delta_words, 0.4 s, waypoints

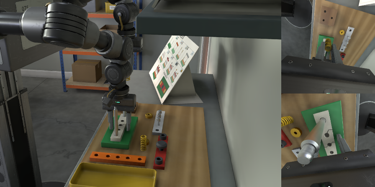R -71 536 931, 0 100 0, -99 0 15, 50. L -49 370 1080, 0 100 0, 99 0 -15, 19. Base. Camera 588, 0 40 92, 100 -1 0

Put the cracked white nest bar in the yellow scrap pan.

R down 4 tipaway 0 close 24 L right 0 close 4 B500500500
